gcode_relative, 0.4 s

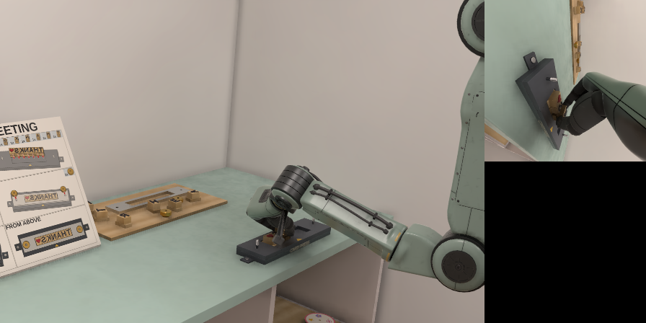R 528 -97 45, 3 -76 -64, 100 4 0, 10, tips 20 36 148, 21 76 150, 8 53 76, -13 51 68. Base. Camera -299 1103 585, 60 -75 -26, -76 -64 8

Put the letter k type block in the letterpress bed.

G91 G1 X0.4 Y1.3 Z-8.4 A0.0 B-0.1 C0.1 S0.0
